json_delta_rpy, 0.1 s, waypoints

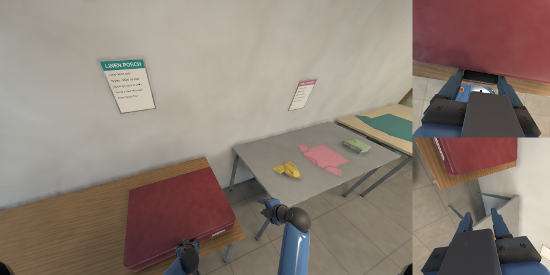R 448 -283 315, 57 18 -80, 76 24 60, 45. L 334 98 136, 42 16 -89, 35 -94 0, 80. Base. Head 0 38. Camera 115 -1 1016, 79 0 -61, 0 -100 0

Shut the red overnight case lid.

{"right": {"position": {"x": 1.6, "y": 0.3, "z": -0.3}, "rotation": {"roll": 0.0, "pitch": 0.5, "yaw": 0.0}}, "left": {"position": {"x": 1.1, "y": 0.9, "z": -11.2}, "rotation": {"roll": 0.2, "pitch": 0.2, "yaw": 0.0}, "grip": 0.79}, "base": {"forward": -0.3, "left": -0.2, "turn_left": 0.0}, "head": {"pan": -1.1, "tilt": 0.0}}
